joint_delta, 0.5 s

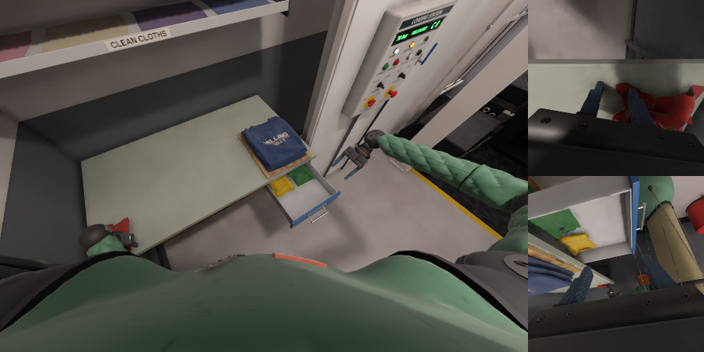R joints 40 61 -66 90 112 -78 -108, 620 -392 913, -37 60 -71, -85 -53 0, 80. L joints -17 -4 50 117 8 -99 -28, 274 611 815, 1 9 -100, -34 94 8, 40. Torso joints 921. Base. Head 0 58. Camera 126 -5 1665, 53 0 -85, 0 -100 0

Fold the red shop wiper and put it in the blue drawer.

R500500500501500500501500 L497502496499489509502491 B500500500 E500499
